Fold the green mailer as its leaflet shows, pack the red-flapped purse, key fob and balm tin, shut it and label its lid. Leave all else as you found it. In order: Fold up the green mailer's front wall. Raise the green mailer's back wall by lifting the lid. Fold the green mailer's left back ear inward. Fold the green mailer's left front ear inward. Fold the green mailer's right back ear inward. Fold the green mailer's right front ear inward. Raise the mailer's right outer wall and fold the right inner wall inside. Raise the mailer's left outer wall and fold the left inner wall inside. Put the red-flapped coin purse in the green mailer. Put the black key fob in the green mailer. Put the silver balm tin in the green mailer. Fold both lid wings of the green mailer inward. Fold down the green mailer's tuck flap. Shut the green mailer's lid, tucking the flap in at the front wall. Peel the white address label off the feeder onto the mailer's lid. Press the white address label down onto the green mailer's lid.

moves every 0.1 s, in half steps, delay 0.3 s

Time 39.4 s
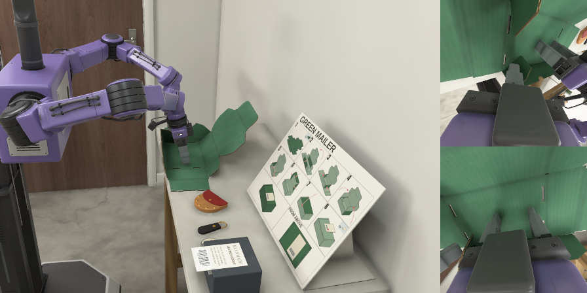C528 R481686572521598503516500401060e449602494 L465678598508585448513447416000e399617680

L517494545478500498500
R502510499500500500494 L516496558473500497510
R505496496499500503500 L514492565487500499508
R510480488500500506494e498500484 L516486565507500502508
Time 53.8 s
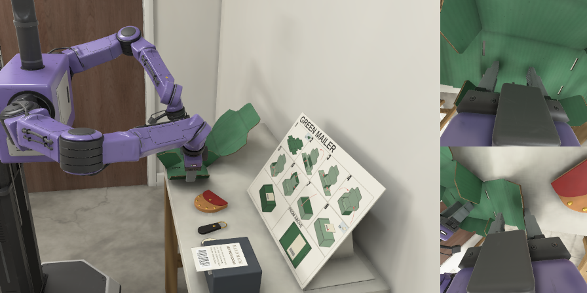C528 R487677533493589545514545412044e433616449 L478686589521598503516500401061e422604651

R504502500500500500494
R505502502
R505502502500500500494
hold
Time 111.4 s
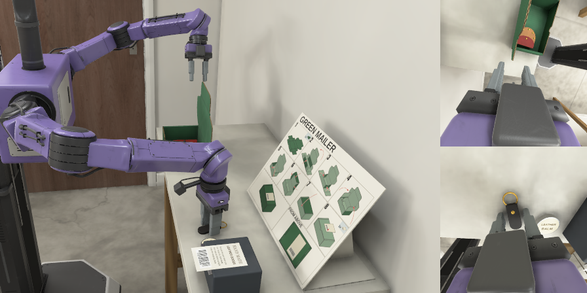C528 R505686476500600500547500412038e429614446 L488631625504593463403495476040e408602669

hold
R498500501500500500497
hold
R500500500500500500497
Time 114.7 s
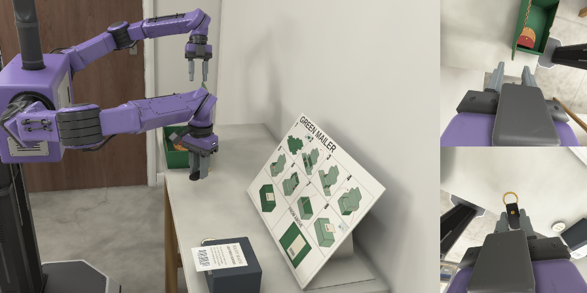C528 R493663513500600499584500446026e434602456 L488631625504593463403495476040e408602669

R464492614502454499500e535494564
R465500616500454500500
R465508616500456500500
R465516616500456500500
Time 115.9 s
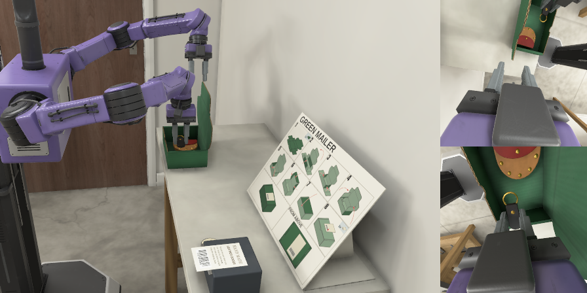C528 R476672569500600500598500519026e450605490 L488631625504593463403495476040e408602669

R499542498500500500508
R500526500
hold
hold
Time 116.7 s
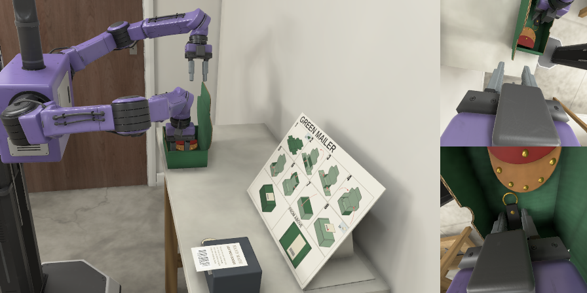C528 R476686569500600500598500519034e451612491 L488631625504593463403495476040e408602669

R500402496500502500505e488456490
R505406473503510501500
R513424444504522500508
R521456413506534500500
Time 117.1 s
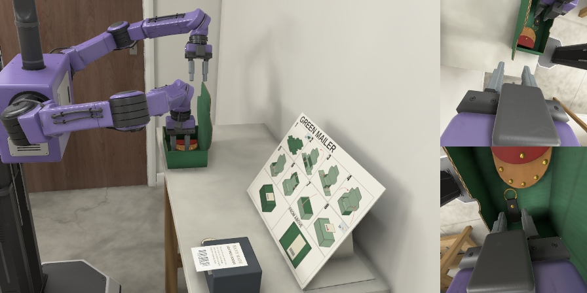C528 R476675569501600500598499519039e450606490 L488631625504593463403495476040e408602669

R526480394508542499507e470494404
R529496384509546501500e466508398
R529500384509546501505e462516399
R529500384508546499500
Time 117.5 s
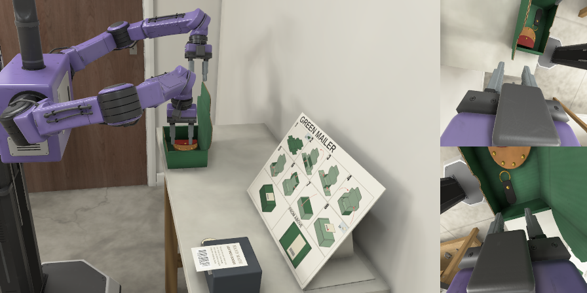C528 R479665556501600504600499502054e445601478 L488631625504593462403495476040e408602669

R529500384508546499500
R529500384507546497500
R529500384507546497500e444522421
R529500384507546495500
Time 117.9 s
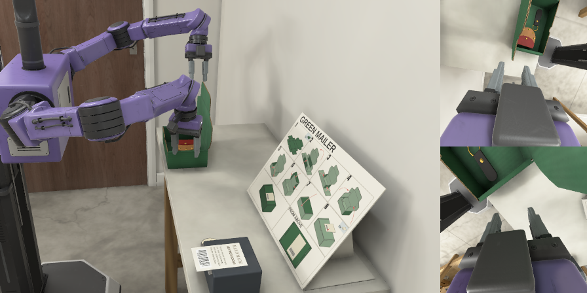C528 R485665536503600509596499474059e438604460 L488631625504593463403495476040e408602669

R529500384507546495500
R529500384507546495500
R528500382507546495500
R528502382507546495500
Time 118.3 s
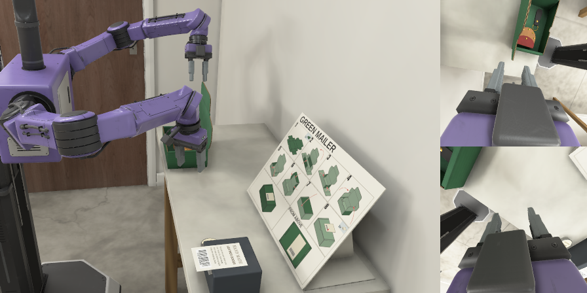C528 R490665515509599513585499448059e428607447 L488631625504593463403495476040e408603669

R530502382506546493500
R529502384506546493500e455530466
R531502384503546492500e456530469
R529504384503548492500e460528474
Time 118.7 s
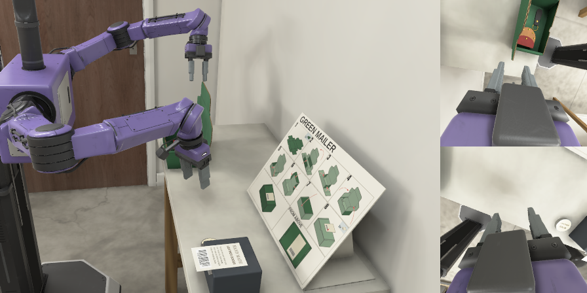C528 R495665495516598514567500426059e418612438 L488631625504593463403495476040e408603669

R529504384503548492500e464522479
R528504387503546492500e470520483
R526502394503542490500
R521502413502534493500
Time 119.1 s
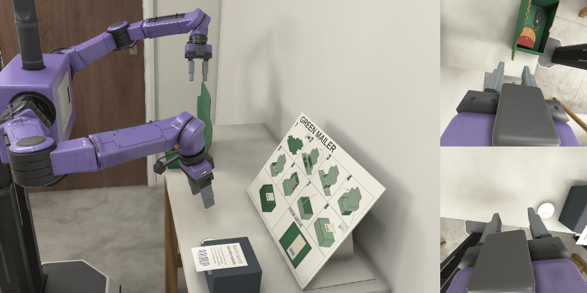C528 R500665474524597511543500410059e411617433 L488631625504593463403495476040e408603669

R515502437500526496500
R510500464
R504500483499508498500
hold
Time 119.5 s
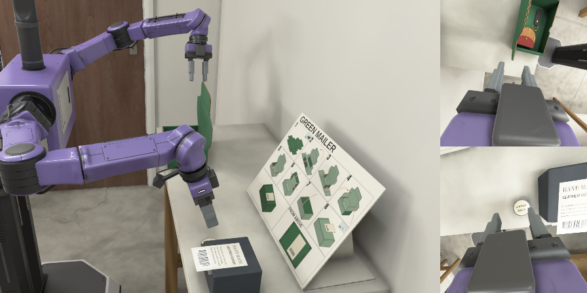C528 R504666458530595507522500403059e408619431 L488631625504593463403495476040e408603669

hold
R500500500
hold
hold
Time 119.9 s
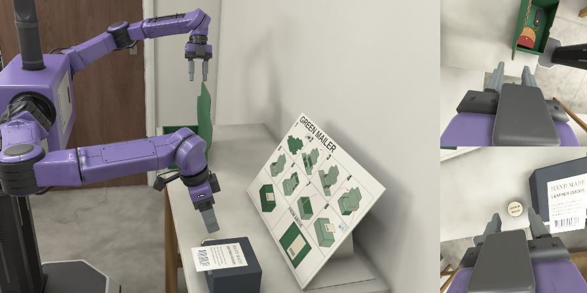C528 R505666456531595506519500402059e407619431 L488631625504593463403495476040e408603669

R500516500
R500534500
R500556500
R500566500
R500566500
R500558500
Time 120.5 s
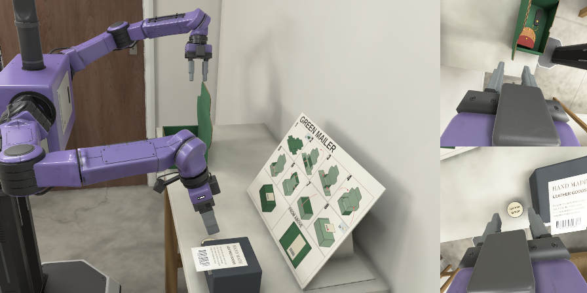C528 R505669456530595506519500402059e407620431 L488631625504593463403495476040e408603669

R500548500
R500540500
R498526501
hold
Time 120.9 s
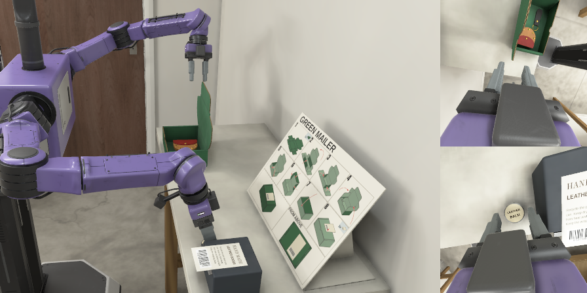C528 R505681456530595506519500402059e408621431 L488631625504593463403495476040e408603669

hold
R500498500500498500497
hold
R500498500500500500497
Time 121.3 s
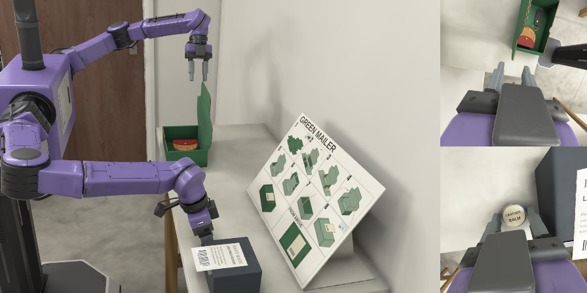C528 R505685456530595506519500402059e408621431 L488631625504593463403495476040e408603669

R500500500
R500500500500500500497
hold
R500500500500500500497
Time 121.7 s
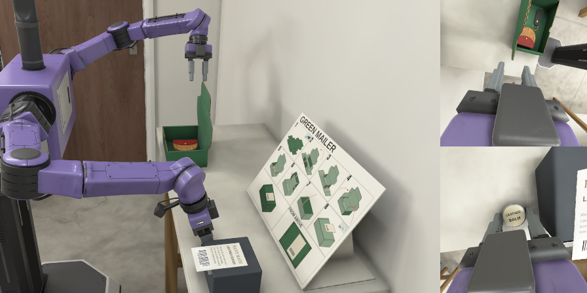C528 R505685456530595506520500402053e408621431 L488631625504593463403495476040e408603669

hold
R500498500500500500497
R500486500
R500468500
R500444500
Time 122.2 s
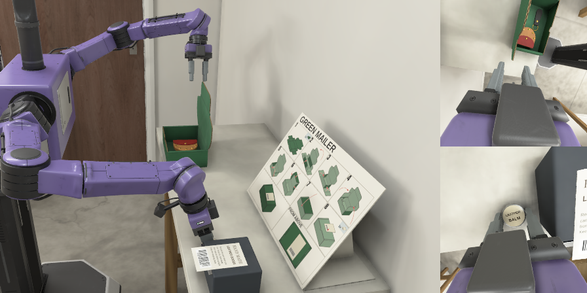C528 R505685456530595506520500402049e408621431 L488631625504593463403495476040e408603669

R498426501
R498414501
R498416501
R500430500
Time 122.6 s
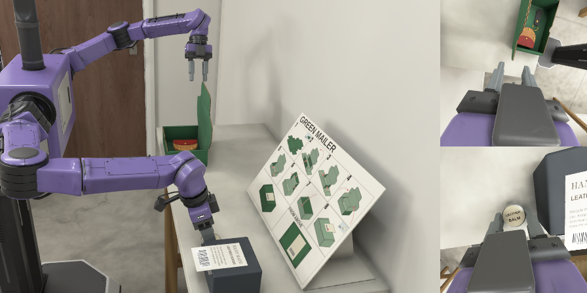C528 R505677456531595506520500402049e407620431 L488631625504593463403495476040e408603669

R500448500
R500470500
hold
hold
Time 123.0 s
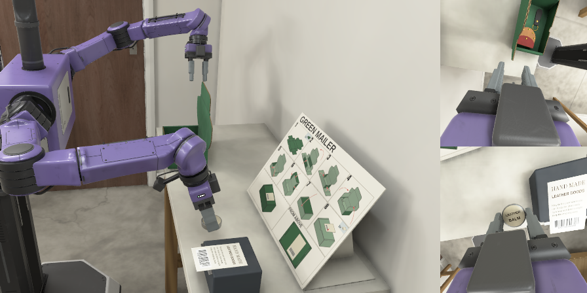C528 R505664456530595506520500402049e407618431 L488631625504593463403495476040e408603669

hold
R497500520
R493500543
R487498578
R483498603
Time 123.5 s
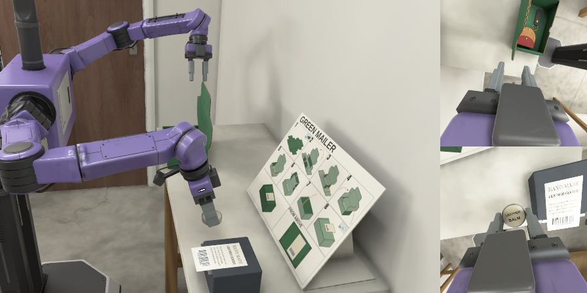C528 R505662456530595506520500402049e408618432 L488631625504593463403495476040e408603669

R479498619e524486512
R477498626e532484518
R476496629e538482522
R477494631e543470529
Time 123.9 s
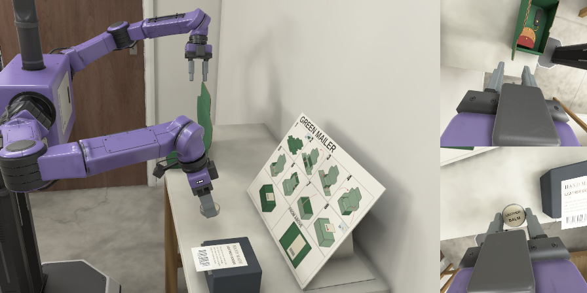C528 R503662470531595506519500402049e410616433 L488631625504593463403495476040e408603669

R477492631e548464535
R475492631e550462541
R474492629
R476492629
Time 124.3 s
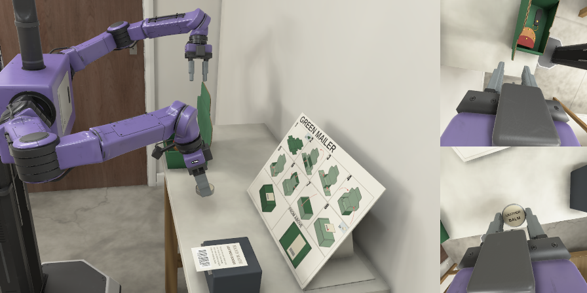C528 R499661492531595505519499402049e418611438 L488631625504593463403495476040e408603669

R478490628
R476490629e555458571
R477494631e555464578
R476500629e553470585
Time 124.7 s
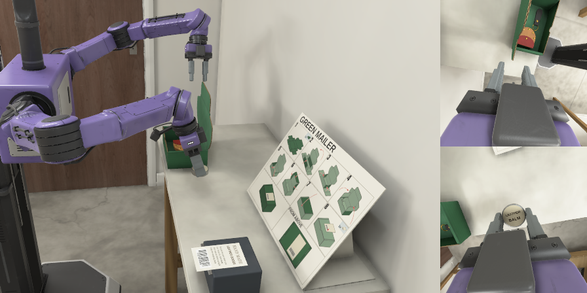C528 R495660515530595505519499402049e427603448 L488631625504593463403495476040e408603669

R477506631e550472592
R476512629e546476598
R476516629e543482603
R477520626e538488606
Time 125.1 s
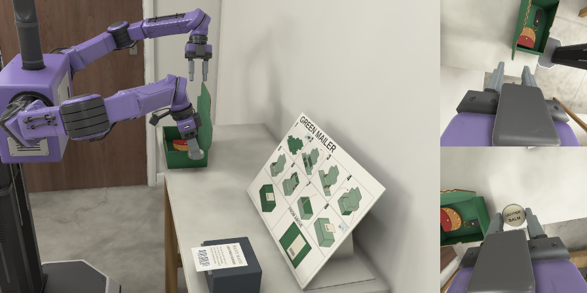C528 R490659538530595505519499402049e437597463 L488631625504593463403495476040e408603669

R481530620e533498605
R489542607e528510598
R504562573e526528574
R517580540e523542545
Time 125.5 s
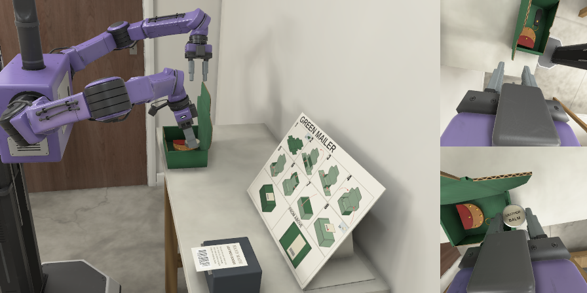C528 R486663560530595505519499402049e444595482 L488631625504593463403495476040e408602669

R522580513e519544523
R518570502e515538511
R512554498
R504542499502500499508
